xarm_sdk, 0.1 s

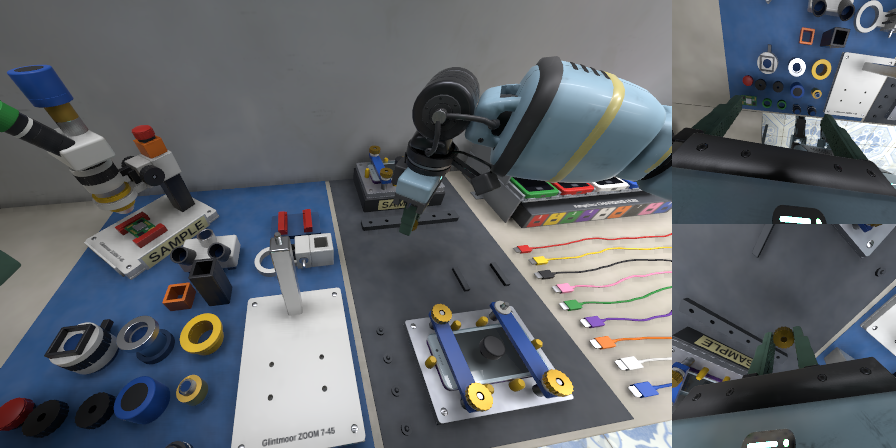R 548 -148 86, 1 1 -100, -82 58 0, 27. L 335 300 264, 1 1 -100, 0 -100 -1, 110. Base. Camera 224 -2 411, 71 -2 -71, -3 -100 0
right.set_servo_cartesian([548.1, -147.8, 86.3, -180.0, 0.5, -125.1])
right.set_gripper_position(206)
left.set_servo_cartesian([334.8, 299.7, 264.1, -179.6, -0.5, 0.1])
left.set_gripper_position(850)
base.move(0.0, 0.0, 0.0)

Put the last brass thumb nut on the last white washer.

right.set_servo_cartesian([507.2, -180.6, 85.3, -180.0, 0.5, -99.6])
right.set_gripper_position(109)
left.set_servo_cartesian([334.5, 299.9, 264.3, -179.6, -0.5, 0.1])
